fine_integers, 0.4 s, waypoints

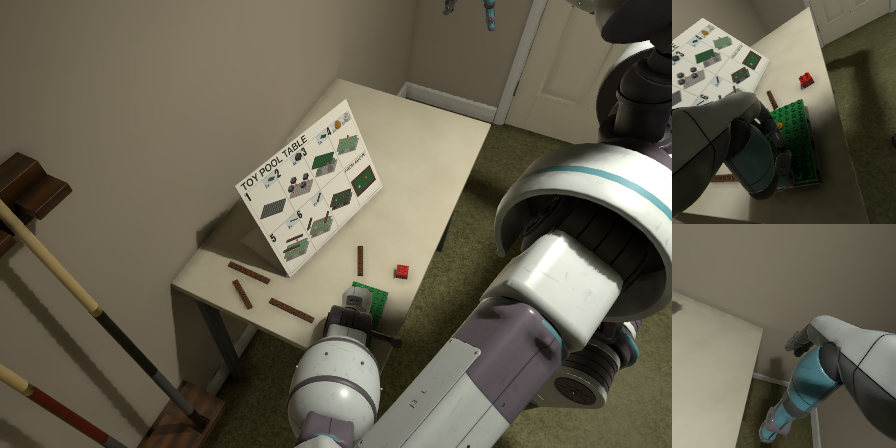R 604 -572 1112, 0 0 -100, 100 0 0, 119, tips 21 -14 152, 30 130 154, 6 130 155. L 343 264 785, 2 0 -100, -57 82 -1, 5, tips 24 -40 133, 26 -76 136, 9 -54 92. Camera 47 690 1866, 39 -46 -80, -77 -64 0
60428,-57243,111220,-22205,-22205,-7,11900,2129,-1350,15193,2994,12960,15360,574,13027,15451,34277,26397,78479,-9315,29777,-132,477,2430,-3994,13332,2634,-7618,13591,875,-5404,9212

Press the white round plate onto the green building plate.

60408,-57261,111201,-22197,-22209,-8,11900,2125,-1344,15195,2996,12954,15362,572,13023,15453,34249,26390,78738,-9314,29790,-139,0,2433,-4637,13334,2809,-6577,13601,875,-5446,9287
